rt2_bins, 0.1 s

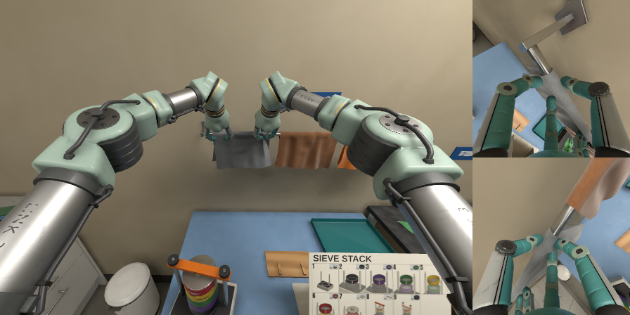R 766 -109 1320, 62 -1 -79, -79 1 -62, 14, tips 0 -24 147, 7 7 149, -9 7 148. L 767 66 1319, 62 -1 -79, 79 -1 62, 34, tips 0 26 147, 21 -12 146, -21 -12 146. Base. Head 0 28. Camera 119 0 1566, 88 0 -47, 0 -100 0

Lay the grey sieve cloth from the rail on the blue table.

0 128 128 128 128 128 128 254 128 128 128 128 128 128 128 128 128 128 128 128 128 128 128 219 128 125 127 124 131 126 132 131 126 128 128 128 128 128
